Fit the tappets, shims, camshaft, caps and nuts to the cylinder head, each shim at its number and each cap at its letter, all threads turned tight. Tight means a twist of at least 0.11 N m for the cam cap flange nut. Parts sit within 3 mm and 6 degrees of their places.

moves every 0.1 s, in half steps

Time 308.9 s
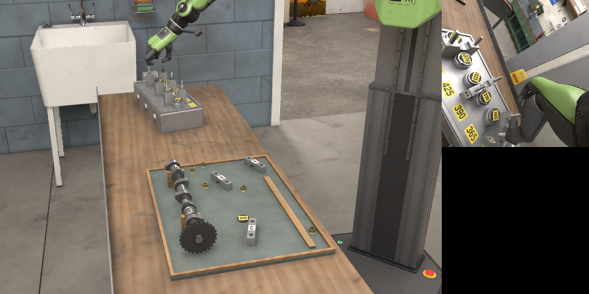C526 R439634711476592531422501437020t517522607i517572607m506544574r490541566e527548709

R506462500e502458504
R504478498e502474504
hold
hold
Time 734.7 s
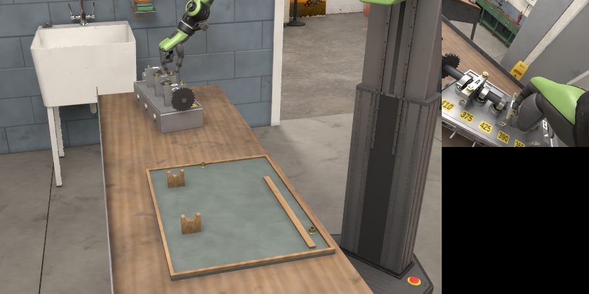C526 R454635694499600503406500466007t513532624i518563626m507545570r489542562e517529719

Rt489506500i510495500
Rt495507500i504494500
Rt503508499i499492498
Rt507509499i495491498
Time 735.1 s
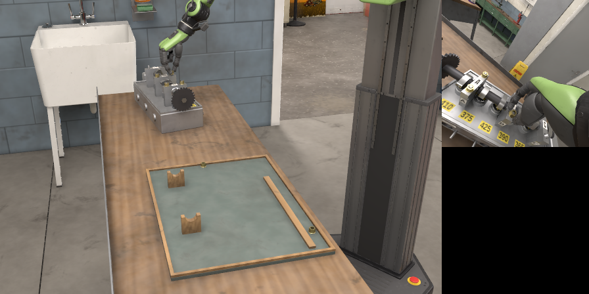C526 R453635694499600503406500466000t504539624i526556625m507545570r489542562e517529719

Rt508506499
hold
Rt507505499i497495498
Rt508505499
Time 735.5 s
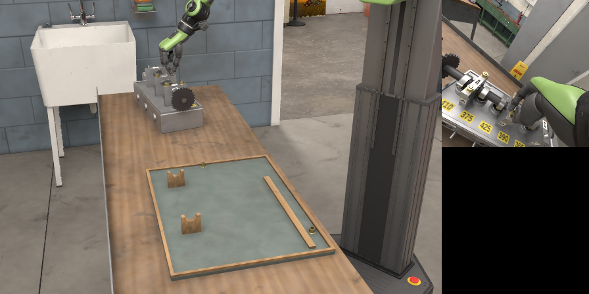C526 R454635694499600503406500466000t506539624i524556626m507545570r489542562e517529719

Rt509505498i496495497
Rt509506498i496494497
Rt509507497i496494497
Rt508508497i497492497
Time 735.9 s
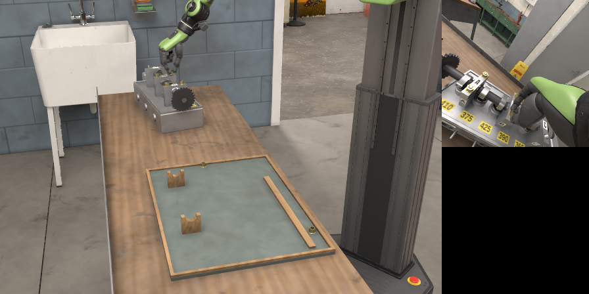C526 R453635694499600503406500466000t511537624i519559626m507545570r489542562e517529719

Rt507508497
Rt504499500i499500500
Rt502497500i499502500
Rt502495500i499504500
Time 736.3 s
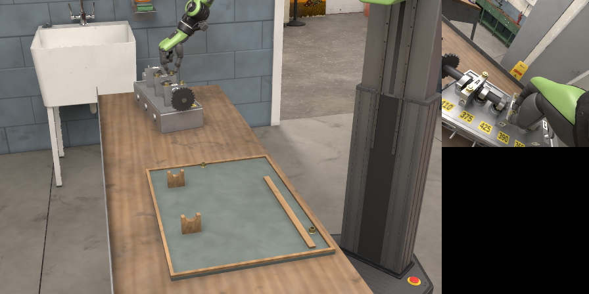C526 R453635694499600503406500466003t516535624i516561626m507545570r489542562e517529719

Rt499496500i501503500
Rt494498500i505501500
Rt489502500i509498500
Rt488505500i510495500
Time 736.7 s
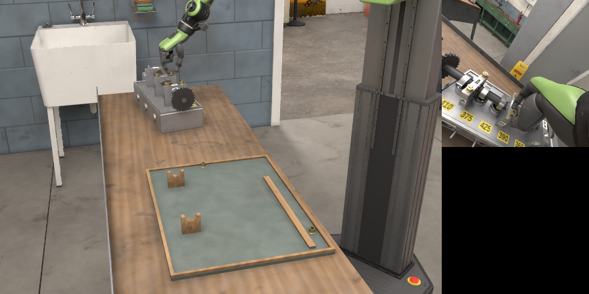C526 R454635694499600503406500466008t513531624i519563626m507545570r489542562e517529719

Rt493507500i507494499
Rt500508500i501493499
Rt506509499i497491498
Rt507509499i495491498
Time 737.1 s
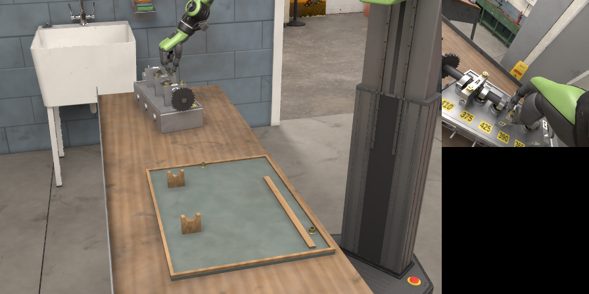C526 R454635694499600503406500466000t505539625i525555625m507545570r489542562e517529719

Rt507505499i496495498
Rt507505499
Rt508505499i497495498
Rt508505498i497495498
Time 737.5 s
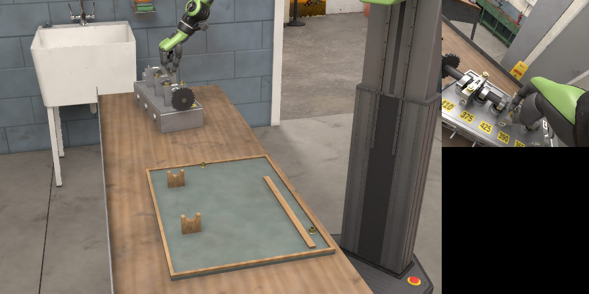C526 R454635694499600503406500466000t507539625i523556625m507545570r489542562e517529719

Rt509506498i497494498
Rt509506497i496494497
hold
Rt508508497
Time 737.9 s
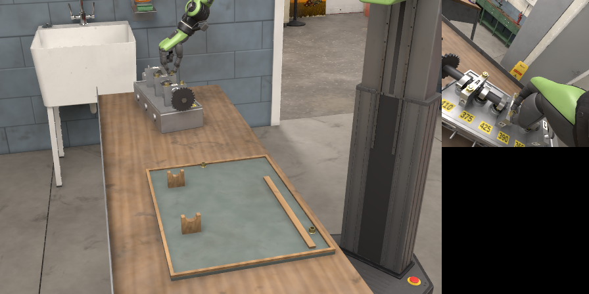C526 R453635694499600503406500466001t512536624i518559625m507545570r489542562e517529719

Ri499491498
Rt503498500i498501500
Rt502495500i498504500
hold
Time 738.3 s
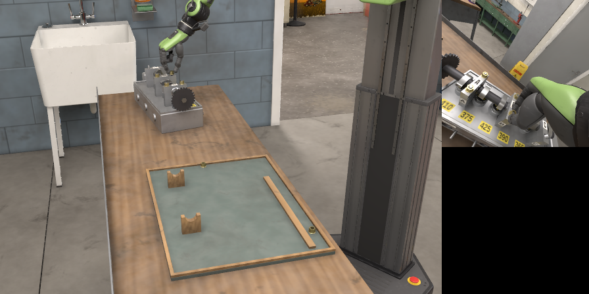C526 R453635694499600503406500466003t516535624i515561626m507545570r489542562e517529719

Rt496497500i504502499
Rt491501500i508499500
Rt488504500i511496500
Rt491506500i509494500
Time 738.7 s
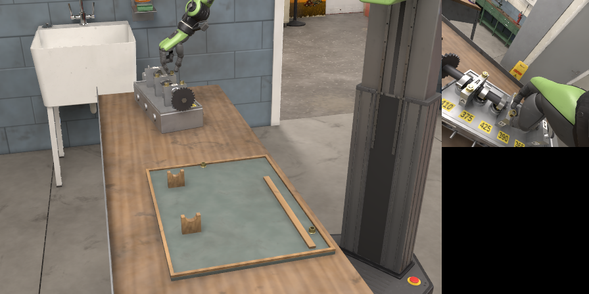C526 R453635694499600503406500466006t508533624i523562626m507545570r489542562e517529719

Rt497507500i503493499
Rt503508499i498492498
Rt507509499i495491498
Rt508506500i496494499
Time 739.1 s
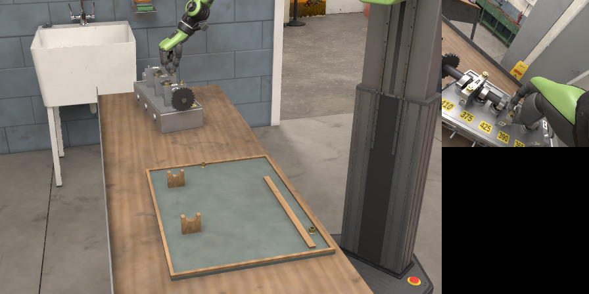C526 R454635694499600503406500466000t506540624i525555625m507545570r489542562e517529719

Ri497495499
Rt507505499i497495498
Rt508505498i497495498
Rt509505497i496495497
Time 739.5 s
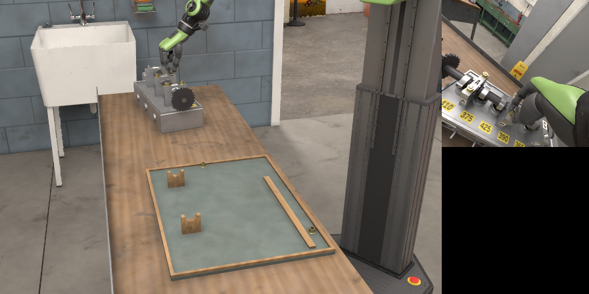C526 R453635694499600503406500466000t507539625i522556626m507545570r489542562e517529719

Rt509506497i496494497
Rt509507497i496494497
hold
Rt507508498
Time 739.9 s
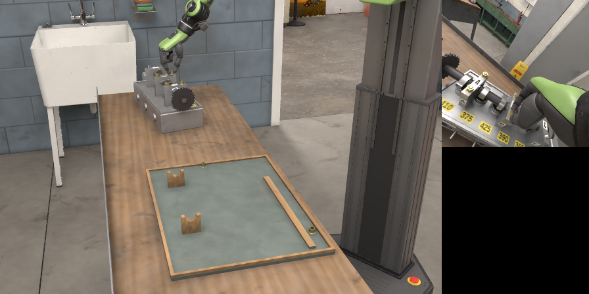C526 R453635694499600503406500466001t513536624i517559626m507545570r489542562e517529719

Rt503499500i498500500
Rt503496500i499503500
Rt502495500i499504500
Rt498496500i501503499
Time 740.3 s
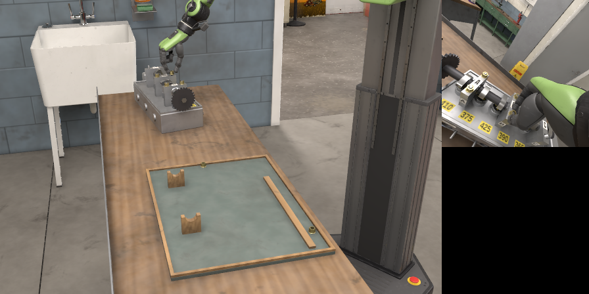C526 R453635694499600503406500466005t517533624i516562626m507545570r489542562e517529719

Rt493499500i506500500
Rt488503500i510497500
Rt489506500i511495500
Rt494507500i506494500
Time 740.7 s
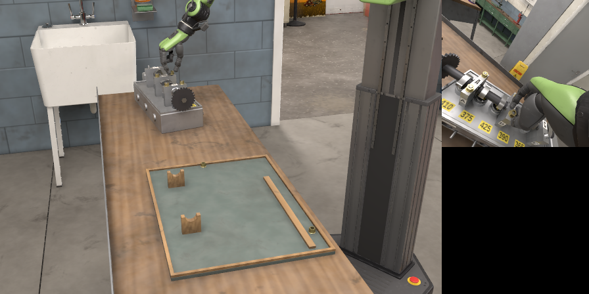C526 R454635694499600503406500466004t506534624i525561626m507545570r489542562e517529719

Rt501508500i499493499
Rt506509499i495491498
Rt507508499i495491498
Rt508505499i497495498
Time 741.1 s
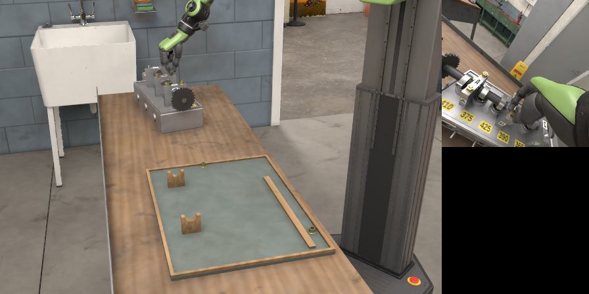C526 R454635694499600503406500466000t506540624i524555625m507545570r489542562e517529719

R500500500
Rt508505499i497495498
Rt508505498i496495498
Rt509505498
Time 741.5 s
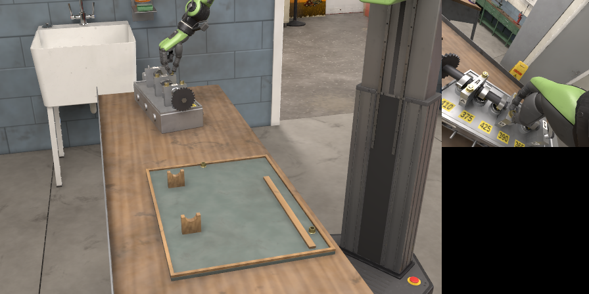C526 R453635694499600503406500466000t508538625i522557626m507545570r489542562e517529719

Rt509506497i496493497
Ri497492497
Rt508508497
hold
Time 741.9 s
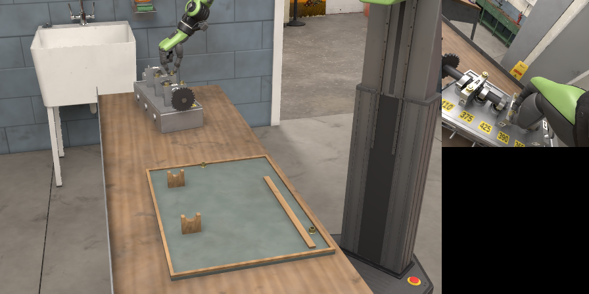C526 R453635694499600503406500466001t514536624i516559626m507545570r489542562e517529719

Rt503498500i499502500
Rt502495500i499504500
Rt500495500i500504499
Rt495497500i504502499
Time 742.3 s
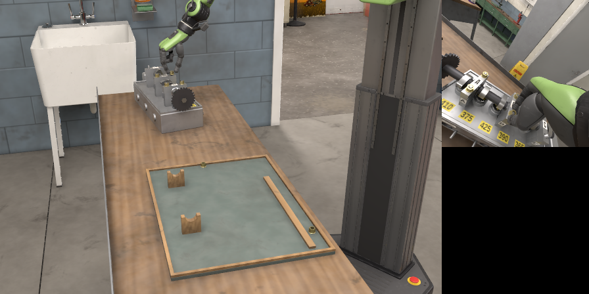C526 R454635694499600503406500466006t517533624i516563626m507545570r489542562e517529719

Rt490501500i509498500
Rt488505500i511495500
Rt492506500i508494500
Rt498507500i502493499
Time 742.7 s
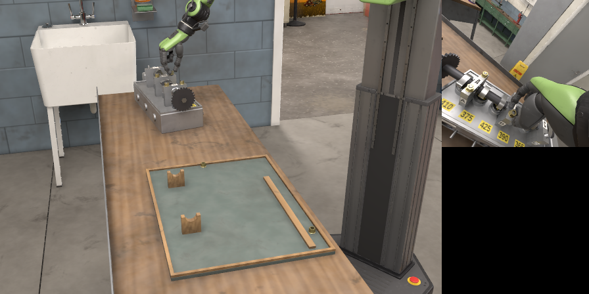C526 R454635694499600503406500466002t505535624i527559625m507545570r489542562e517529719

Rt505509499i497492498
Rt507509499i495491498
Rt507505500i496495499
Rt507505499
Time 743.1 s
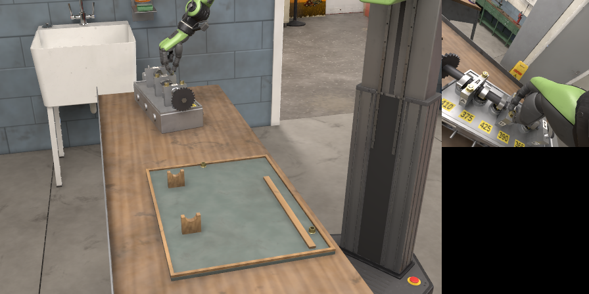C526 R454635694499600503406500466000t506540624i524555625m507545570r489542562e517529719

Ri497495498
Rt508505498i497495498
Rt509505498i496495497
Ri496494497
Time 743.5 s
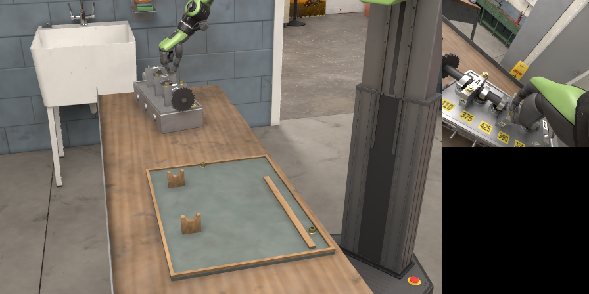C526 R453635694499600503406500466000t508538624i522557626m507545570r489542562e517529719

Rt509507497i496493497
hold
Rt507508497
Rt503499500i499500500
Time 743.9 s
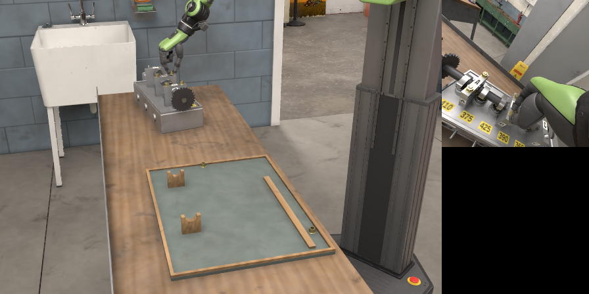C526 R453635694499600503406500466001t514536624i516560626m507545570r489542562e517529719

Rt503496500i499503500
Rt501495500i499504500
Rt497496500i502502499
Rt491499500i507500499
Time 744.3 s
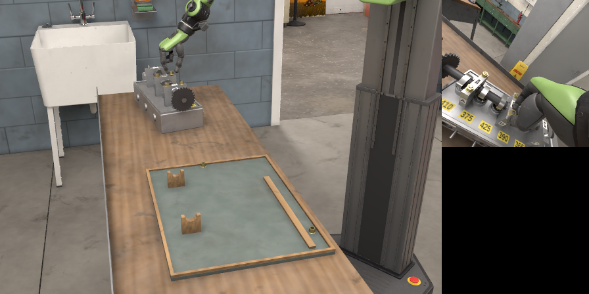C526 R454635694499600503406500466007t516532624i516563625m507545570r489542562e517529719

Rt488504500i510497500
Rt490506500i510495500
Rt496507500i505494500
Rt503508500i499492499
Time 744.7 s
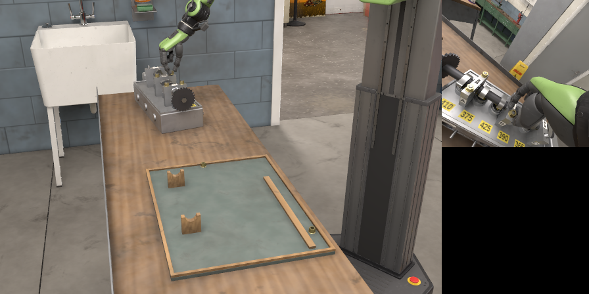C526 R454635694499600503406500466000t504536624i527559625m507545570r489542562e517529719

Rt507509499i495491498
Rt508506499
hold
Rt507505499i497495498
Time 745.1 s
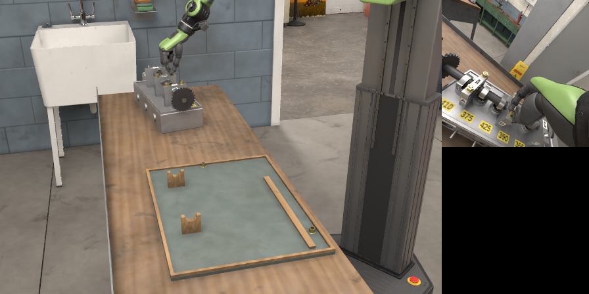C526 R454635694499600503406500466000t507540624i524555625m507545570r489542562e517529719

Rt507505499i496495498
Rt508505498
Rt509506498i496494498
Rt509507497i496493497
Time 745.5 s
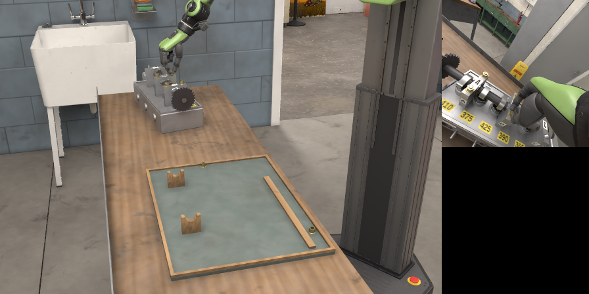C526 R453635694499600503406500466000t509538624i521558626m507545570r489542562e517529719

hold
Rt507508497
Rt504499500i499500500
Rt503497500i499502500
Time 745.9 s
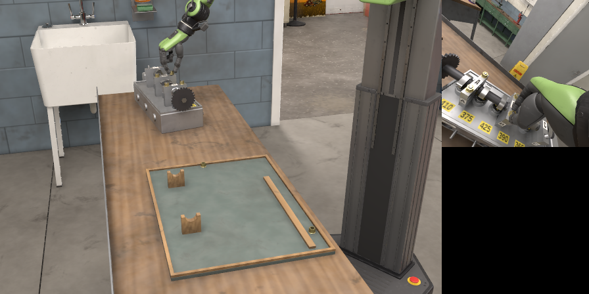C526 R453635694499600503406500466002t515536624i516560626m507545570r489542562e517529719

Rt502495500i499504500
Rt499496500i501503499
Rt493498500i505501499
Rt489502500i509498500
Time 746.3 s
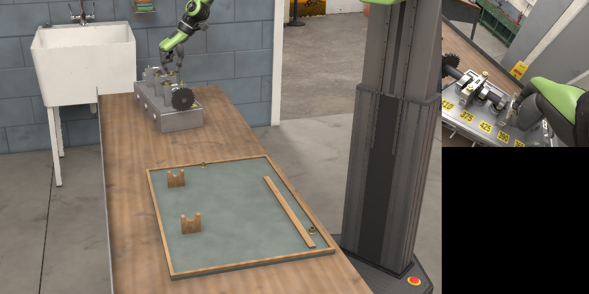C526 R454635694499600503406500466008t515532624i517563625m507545570r489542562e517529719

Rt488505500i510495500
Rt493507500i507494500
Rt500508499i501493499
Rt506509499i497491498
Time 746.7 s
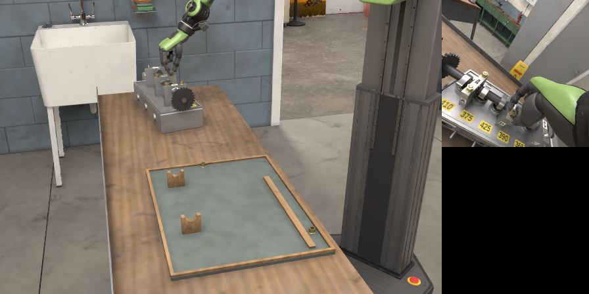C526 R454635694499600503406500466000t504537624i527558625m507545570r489542562e517529719

Rt508509499i495491498
Rt507505500i496495499
Rt507504499
Rt508504499i497495498
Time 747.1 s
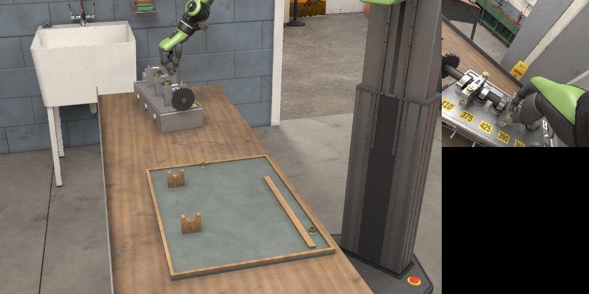C526 R454635694499600503406500466000t507540625i523556626m507545570r489542562e517529719

Rt509505498i497495497
Ri496494497
Rt509506497i496494497
Ri496493497
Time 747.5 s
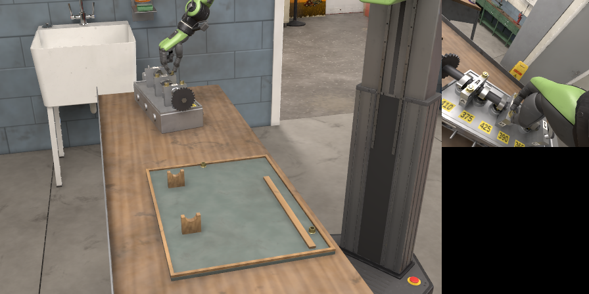C526 R453635694499600503406500466000t511537624i519559626m507545570r489542562e517529719

Rt508507497
hold
Rt503498500i500501500
Rt502495500i500504500
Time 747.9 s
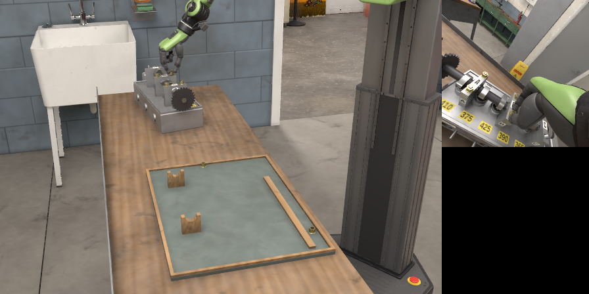C526 R453635694499600503406500466001t516536624i516560625m507545570r489542562e517529719

Rt500495501
Rt496496501i503502500
Rt491500500i508499500
Rt488504500i511496500
